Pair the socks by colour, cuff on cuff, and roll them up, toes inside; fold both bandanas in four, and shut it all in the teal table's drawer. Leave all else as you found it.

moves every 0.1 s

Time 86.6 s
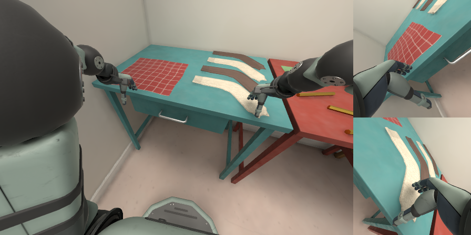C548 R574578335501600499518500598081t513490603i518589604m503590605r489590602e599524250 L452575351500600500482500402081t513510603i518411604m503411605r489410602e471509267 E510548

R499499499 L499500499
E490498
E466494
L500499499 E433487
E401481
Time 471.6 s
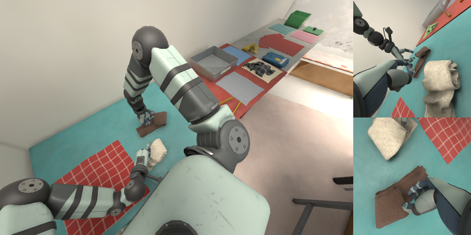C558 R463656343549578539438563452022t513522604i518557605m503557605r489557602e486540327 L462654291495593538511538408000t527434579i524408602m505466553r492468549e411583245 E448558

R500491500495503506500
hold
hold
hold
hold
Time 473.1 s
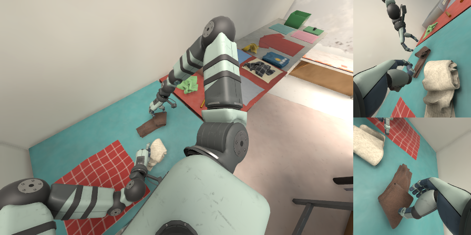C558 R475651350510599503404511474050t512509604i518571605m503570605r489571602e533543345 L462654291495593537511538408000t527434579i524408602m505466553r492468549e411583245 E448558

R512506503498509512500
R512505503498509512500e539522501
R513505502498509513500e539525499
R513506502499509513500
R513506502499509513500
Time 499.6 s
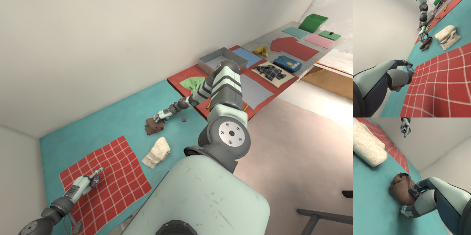C558 R474668344463592489412461474036t513514605i517562605m503562605r489561602e549576348 L410649261508594534479535409000t527434579i524408602m505466553r492468549e395550211 E448558

R498501498498500507500t500505500i500494500m500495500r500495500
R498501498498500509500t500505500i500494500m500495500r500495500
R499501498497500509500t500505500i500494500m500495500r500495500
R499501498498500508500t500505500i500494500m500495500r500495500
R499501498499500505500t500506500i500493500m500495500r500495500
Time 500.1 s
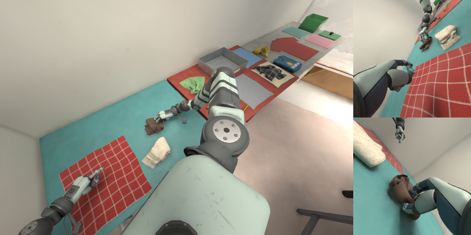C558 R473668343449584485419446476022t513521605i517555606m503555606r489553602e548582348 L410649261508594534479534409000t527434579i524408602m505466553r492468549e395550211 E448558

R500500499499500502500t500506500i500493500m500494500r500495500 L500500499
R500500499t500506499i500492499m500494499r500495500
Rt500507499i500491499m500493499r500495500
Rt500507499i500490498m500493499r500495500
Ri500496499r500495500
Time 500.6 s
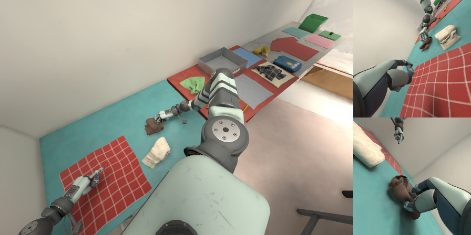C558 R473668344447584485420445476013t512525605i518549607m503550606r489546602e547584348 L410649261508594534479535409000t527434579i524408602m505466553r492468549e395550211 E448558

Rt501501499m500493499r500495500
Rt501504499i500494498m500497498r500495500
Rt501509498i499490498m500496498
Rt501515496i499488496m501495497
Rt502517495i499487495
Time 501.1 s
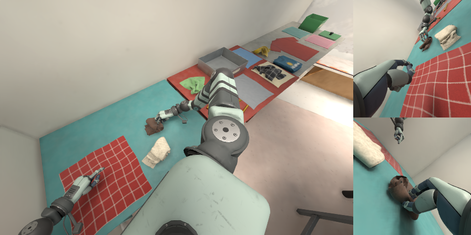C558 R473668344447584485420445476010t512525605i518548607m503548606r489542603e547584348 L410649261508594534479535409000t527434579i524408602m505466553r492468549e395550211 E448558

hold
Ri499489496m500495498
hold
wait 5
R500498499501499497500
R500494498502498494500
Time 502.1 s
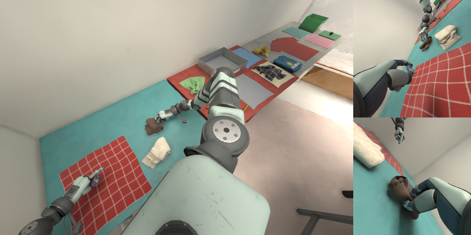C558 R472668344449584485419446475009t512526604i517548606m503548606r489542603e548583348 L410649261508594534479535409000t527434579i524408602m505466553r492468549e395550211 E448558

R499492498502497492500
R499491498502497493500
R499491498502498493500
R499491498503498493500
R497491497504497491500e501485500
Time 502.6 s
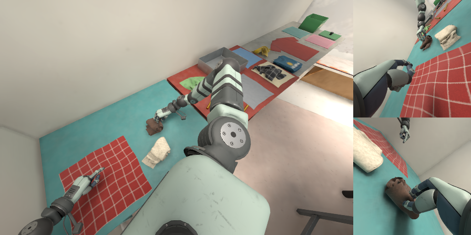C558 R472663343463592487414461468008t512526604i517547606m503547605r489542603e549574348 L410649261508594534479534409000t527434579i524408602m505466553r492468549e395550211 E448558

R495492496505496489500r500498499e495482500
R494492495505496488500
R493493495505497487500
R493493494505497487500
R494493494506496488500
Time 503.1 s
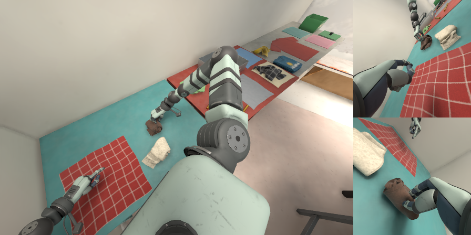C558 R470660341486599494410485459008t513526604i517547606m503546605r489541603e543563349 L410649261508594534479534409000t527434579i524408602m505466553r492468549e395550211 E448558

R494493495506496488500
R493492495505497488500
R493493495505497488500
R493494495506496488500
R493495494507496488500
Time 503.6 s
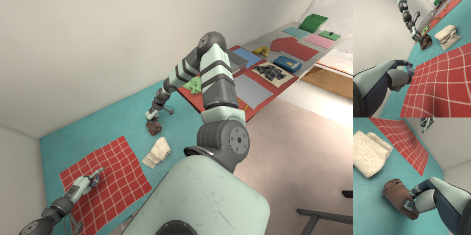C558 R467657339509599505412510453008t513526605i517546606m503546605r489541602e529553348 L410649261508594534479534409000t527434579i524408602m505466553r492468549e395550211 E448558

R492497493507496488500
R492497492507496489500
R492498492507496489500e466491491
R492498493508496488500e465492489
R492499493508496488500e462493486
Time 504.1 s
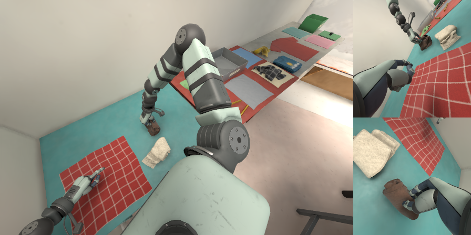C558 R463656337530593520421536450008t513526605i517546606m503546605r489540602e511546344 L410649261508594534479535409000t527434579i524408602m505466553r492468549e395550211 E448558

R492498492507496489500
R492498492507496489500
R493499493508496488500
R493499493507497489500
R496499496504498494500i500490496
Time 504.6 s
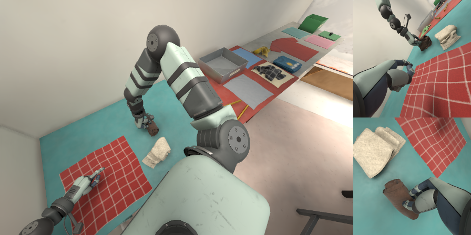C558 R460656334546582534434557451008t513526605i517546606m503546605r489540602e492543334 L411649261508594534479535409000t527434579i524408602m505466553r492468549e395550211 E448558

hold
hold
R502499500
hold
hold
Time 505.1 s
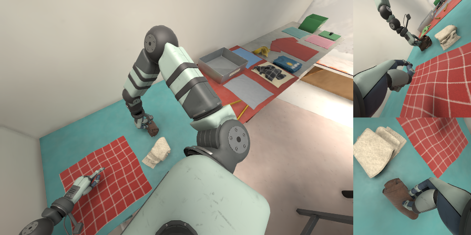C558 R460656334546582535435558450008t513526605i518545606m503546605r489540602e491543333 L410649261508594534479535409000t527434579i524408602m505466553r492468549e395550211 E448558

hold
hold
R497502497503498496500
R494505495506497493500
R493506493508496491500
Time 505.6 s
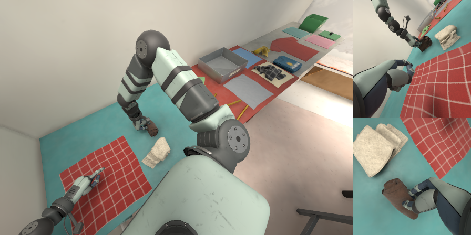C558 R458657333550576541441565452007t513526605i518545606m503546605r489540602e485544329 L410649261508594534479535409000t527434579i524408602m505466553r492468549e395550211 E448558

R493505493508496491500
R493505493507495492500m500497499
R494506494507496492500
R494506494506496493500
R493506494505497495500
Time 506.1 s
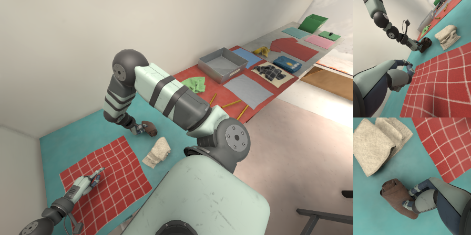C558 R454660330557562554455578457007t513526605i518545606m503545605r489540602e472549317 L411649261508594534479535409000t527434579i524408602m505466553r492468549e395550211 E448558

R494506494505497496500
R494506494505497496500
R494507493504497496500
R494506494504497496500
R495506496
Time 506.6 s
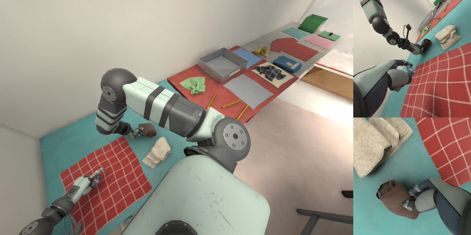C558 R450663328558553562464585461007t513526605i518545606m503545605r489540602e465556308 L411649261508594534479535409000t527434579i524408602m505466553r492468549e395550211 E448558

R498506497501498500500
R499506498
R499505499500499500500
R500503499
hold
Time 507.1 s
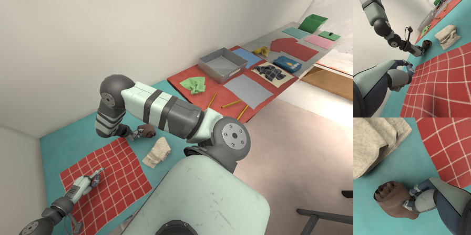C558 R449666327557553563464585461007t513526605i518545606m503546605r489540602e463559306 L411649261508594534479535409000t527434579i524408602m505466553r492468549e395550211 E448558

hold
hold
hold
hold
R502499501
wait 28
R501498500t501515496i499492497m500498499
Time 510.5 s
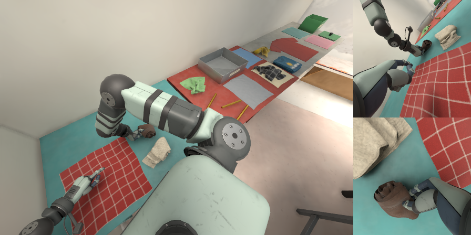C558 R449665327557553563464585461007t513526605i518545606m503546605r489540602e463559306 L411649261508594534479535409000t527434579i524408602m505466553r492468549e395550211 E448558

R500496499t500508498i500499499m500503500r500506501
R500495499t500498500i500509500m500511501r500515501
R499495498t499493499i500514499m500513500r500515500
R497494495498500501500t500492500i500513499m500512500r500515500
R494493492497501503500t500493500m500506500r501508499
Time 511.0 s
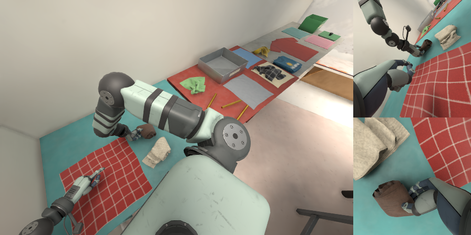C558 R447663325557555562463584460027t513520604i518559605m503559605r489557603e463557306 L411649261508594534479535409000t527434579i524408602m505466553r492468549e395550211 E448558

R493493492497501504500t500497500i500503500
R493492492496501504500
R498487494494502505500t500501500i500499500
R503483495492502507500
R505480497492503509500e521480525
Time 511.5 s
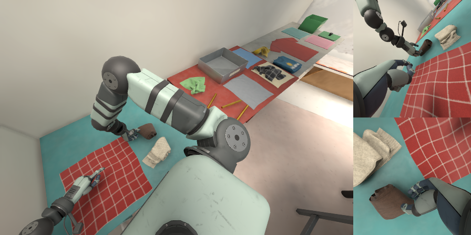C558 R445658321553565555455576453029t513519604i518560605m503560605r490560602e468550311 L411649261508594534479535409000t527434579i524408602m505466553r492468549e396550212 E448558

R505480497491503509500
R505480497491503509500
R504482496492503508500
R503489497495502505500
hold
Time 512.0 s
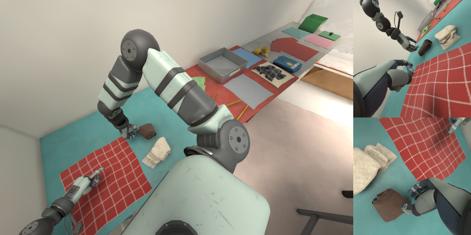C558 R446649319545579542442561446028t513519604i518560605m503560605r490560602e479541321 L410649261508594534479535409000t527434579i524408602m505466553r492468549e395550211 E448558

hold
R500499500
R501499500
hold
hold
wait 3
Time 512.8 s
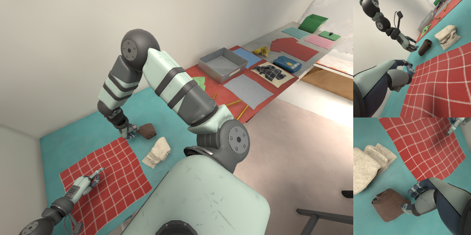C558 R446649319545579542442561446028t513519604i518560605m503560605r490560602e480541321 L411649261508594534479535409000t527434579i524408602m505466553r492468549e395550211 E448558

R512498498497501504500t500496500i500503500m500503500r500504500
R523497495494502507500t500493500i500507500m500506500r500507500
R527497494492503509500t500490500i500510500m500509500r500510500
R527496494492503509500t500489500i500510500m500510500r500510500
R526496495493502509500
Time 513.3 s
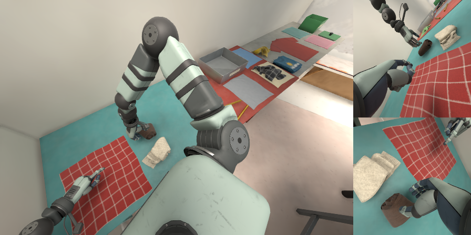C558 R456648316536588531433548443046t513510605i518569605m503569606r490569602e493537331 L411649261508594534479535409000t527434579i524408602m505466553r492468549e395550211 E448558

R525497494493502509500
R526497493492503509500
R527497494492503509500
R527497495493503509500
R526498494493503509500e547514517
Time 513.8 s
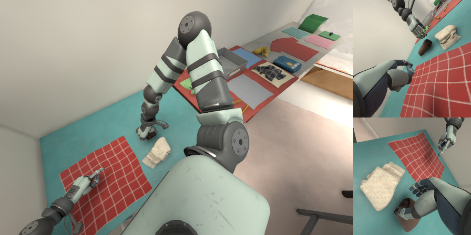C558 R469647312521596517424527441054t513506605i518572605m503572605r490573602e516539342 L410649261508594534479535409000t527434579i524408602m505466553r492468549e395550211 E448558

R522501496493502509500
R518506498493502509500
R516508499493503510500
R516508499493503510500
R517507499493502510500
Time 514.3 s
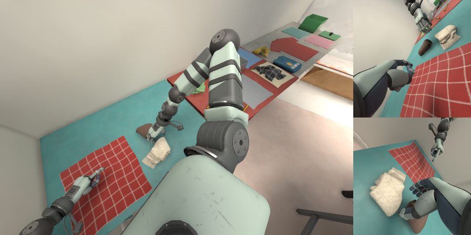C558 R478650310503600503418504443054t513506605i518572605m503572605r490573602e541552347 L410649261508594534479535409000t527434579i524408602m505466553r492468549e395551211 E448558

R517507498493502510500
R517508499494503510500
R517508499494503510500
R516508497493502510500e530517488
R515508496493502510500e510500495
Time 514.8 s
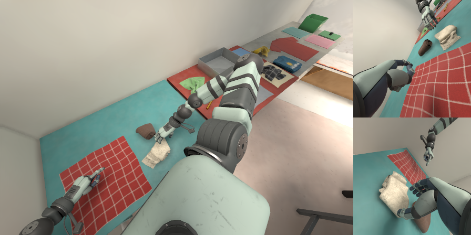C558 R485654309483598490417480448054t513506605i518572605m503572605r490573602e564566342 L410649261508594534479535409000t527434579i524408602m505466553r492468549e394551211 E448558

R511509498494502509500
R505510500495501508500
R503510500495500508500
R503510499495500508500
R502510499495500509500
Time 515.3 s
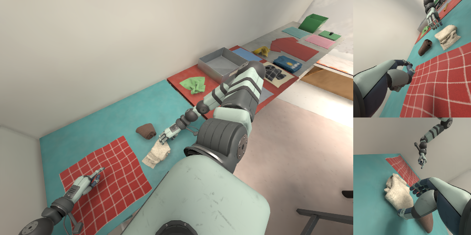C558 R488659308467592480421461453054t513506605i518572605m503572605r490573602e569573340 L410649261508594534479534409000t527434579i524408602m505466553r492468549e395550211 E448558

R502510499495500509500
R502509500495500508500
R502509500495500508500
R501510500495500508500
R501509499495500508500
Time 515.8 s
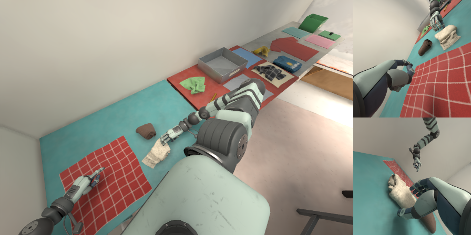C558 R488664308452583472429444457054t513506605i518572605m503572605r490573602e575587333 L410649261508594534479534409000t527434579i524408602m505466553r492468549e395550211 E448558

R501505498497500505500
hold
R500500499
hold
R500500499501500499500
R499501499504500494500
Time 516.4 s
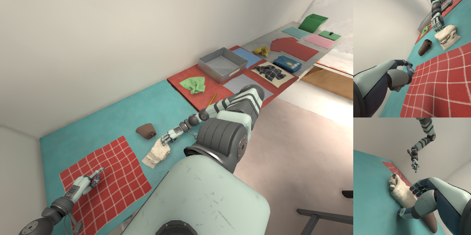C558 R488666308449581470431441459054t513506604i518572605m503572605r490573602e576591332 L410649261508594534479535409000t527434579i524408602m505466553r492468549e395550211 E448558

R497502498507500488500
R496502497509500485500
R497503497509500484500
R497503497509500485500
R497502497509500486500e499510498
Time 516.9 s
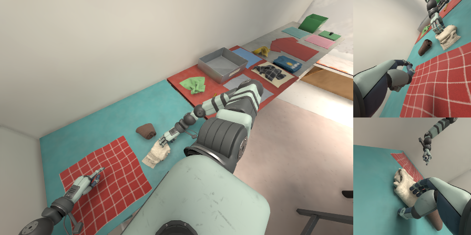C558 R487668308473595483419468451053t513507605i518572605m503572605r490573602e574587335 L410649261508594534479534409000t527434579i524408602m505466553r492468549e395550211 E448558

R499501498506500491500
hold
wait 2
Rm501500500
R500500499
R499500498
